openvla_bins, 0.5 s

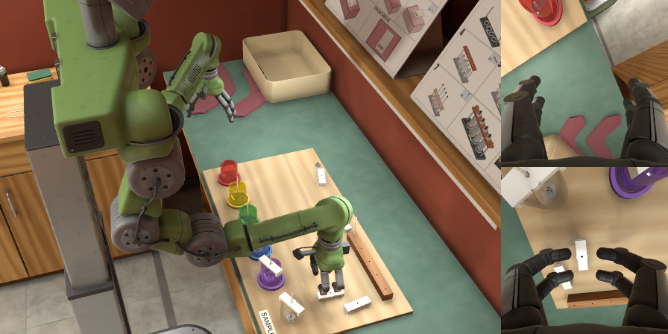R 195 299 1532, 1 76 65, -19 -64 74, 33, tips 19 -25 130, 18 24 131, -18 24 130, -18 -24 131. L -132 -180 1966, 2 76 65, -97 -13 18, 126, tips 18 74 147, 18 -74 146, -18 -74 147, -18 74 147. Base. Camera 1301, -2 -76 -65

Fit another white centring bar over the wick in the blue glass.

131 142 136 128 122 124 65 128 128 128 128 128 128 128 128 128 128 128 128 128 128 128 128 128 128 255 128 128 128 128 128 128 128 128 128 128 128 128 128 128 128
